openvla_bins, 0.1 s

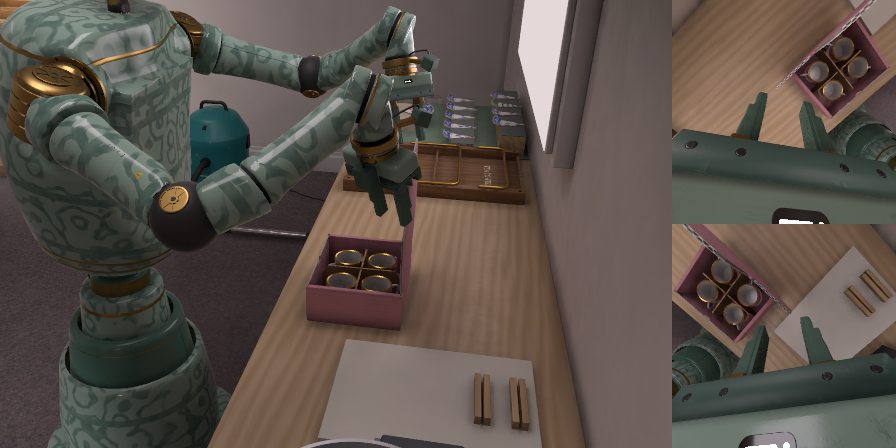R 89 -18 1037, 24 74 63, 70 32 -64, 40. L 147 -175 1320, 15 98 15, -91 19 -36, 40. Base. Camera 726, 0 -89 -46

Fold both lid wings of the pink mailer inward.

129 133 133 128 128 128 93 129 136 130 128 127 128 94 128 128 128
